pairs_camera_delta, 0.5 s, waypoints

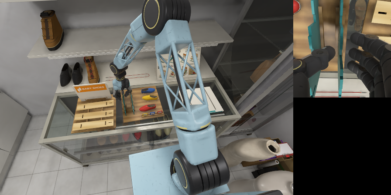R -184 -20 1035, -6 61 79, -98 11 -16, 24, tips 0 -25 176, 30 22 178, 0 22 178, -30 22 178. Base. Head -12 53. Camera 1870, 0 -60 -80

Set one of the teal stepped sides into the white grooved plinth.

position x=+0 y=+31 z=+42 rotation rx=-0.3 ry=-0.6 rz=-0.1 thumb thumb_x=+0 thumb_y=-1 thumb_z=+0 index index_x=+0 index_y=+0 index_z=+0 middle middle_x=+0 middle_y=+0 middle_z=+0 ring ring_x=+0 ring_y=+0 ring_z=+0 | base forward=+0 left=+0 turn_left=+0.0
